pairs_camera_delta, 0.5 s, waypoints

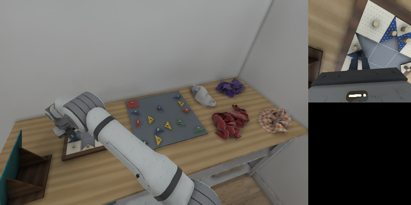R -469 206 856, 0 73 69, 69 -50 52, 11. Base. Camera 1577, 0 -73 -68

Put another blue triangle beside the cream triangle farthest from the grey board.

position x=-1 y=+3 z=+1 grip=+11
